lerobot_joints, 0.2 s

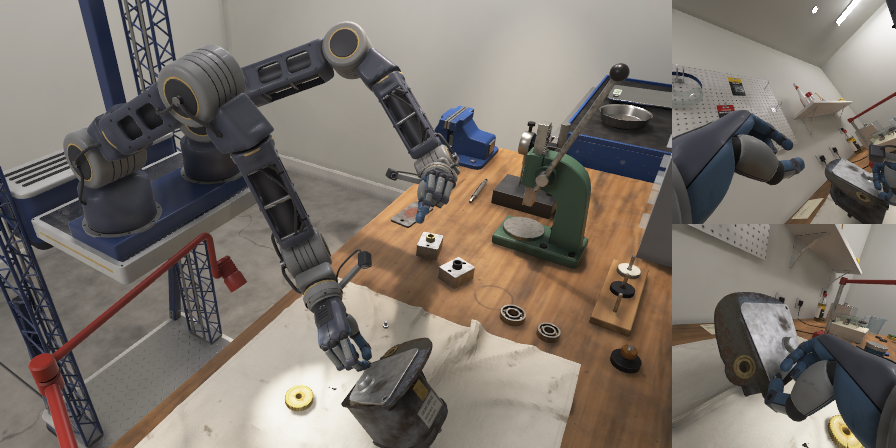R joints 1 53 9 106 47 -57 22, 836 -173 78, 71 3 -70, 34 -89 30, 7, tips 14 26 91, 15 53 91, 5 37 62, -8 34 56. L joints 36 63 39 84 -99 -67 55, 809 47 233, 19 -89 -41, -40 31 -86, 6, tips 13 -26 104, 13 -53 105, 5 -36 62, -8 -34 55. Torso joints 626. Camera 1123 -674 704, -48 70 -54, 83 56 -1
{"right_j1.pos": 1.3, "right_j2.pos": 53.0, "right_j3.pos": 9.1, "right_j4.pos": 106.2, "right_j5.pos": 46.9, "right_j6.pos": -56.8, "right_j7.pos": 22.0, "right_grip.pos": 8, "right_thumb_x.pos": 14.4, "right_thumb_y.pos": 25.7, "right_thumb_z.pos": 90.7, "right_index_x.pos": 14.9, "right_index_y.pos": 53.1, "right_index_z.pos": 91.5, "right_middle_x.pos": 5.2, "right_middle_y.pos": 36.7, "right_middle_z.pos": 62.5, "right_ring_x.pos": -8.2, "right_ring_y.pos": 33.8, "right_ring_z.pos": 55.8, "left_j1.pos": 35.9, "left_j2.pos": 63.0, "left_j3.pos": 39.2, "left_j4.pos": 84.4, "left_j5.pos": -98.7, "left_j6.pos": -67.0, "left_j7.pos": 54.8, "left_grip.pos": 8, "left_thumb_x.pos": 12.7, "left_thumb_y.pos": -25.8, "left_thumb_z.pos": 104.0, "left_index_x.pos": 13.0, "left_index_y.pos": -53.3, "left_index_z.pos": 105.4, "left_middle_x.pos": 5.4, "left_middle_y.pos": -36.2, "left_middle_z.pos": 62.5, "left_ring_x.pos": -8.3, "left_ring_y.pos": -33.8, "left_ring_z.pos": 55.1, "t1.pos": 625.6}

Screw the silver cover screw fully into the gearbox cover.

{"right_j1.pos": 1.2, "right_j2.pos": 53.5, "right_j3.pos": 8.6, "right_j4.pos": 106.0, "right_j5.pos": 45.4, "right_j6.pos": -57.2, "right_j7.pos": 22.0, "right_grip.pos": 8, "right_thumb_x.pos": 14.5, "right_thumb_y.pos": 25.8, "right_thumb_z.pos": 90.7, "right_index_x.pos": 14.4, "right_index_y.pos": 52.4, "right_index_z.pos": 91.6, "right_middle_x.pos": 5.2, "right_middle_y.pos": 36.7, "right_middle_z.pos": 62.6, "right_ring_x.pos": -8.2, "right_ring_y.pos": 33.8, "right_ring_z.pos": 55.9, "left_j1.pos": 35.9, "left_j2.pos": 63.0, "left_j3.pos": 39.2, "left_j4.pos": 84.4, "left_j5.pos": -98.7, "left_j6.pos": -67.0, "left_j7.pos": 54.8, "left_grip.pos": 8, "left_thumb_x.pos": 12.7, "left_thumb_y.pos": -25.8, "left_thumb_z.pos": 104.0, "left_index_x.pos": 12.8, "left_index_y.pos": -53.1, "left_index_z.pos": 105.3, "left_middle_x.pos": 5.4, "left_middle_y.pos": -36.2, "left_middle_z.pos": 62.4, "left_ring_x.pos": -8.3, "left_ring_y.pos": -33.8, "left_ring_z.pos": 55.2, "t1.pos": 625.6}
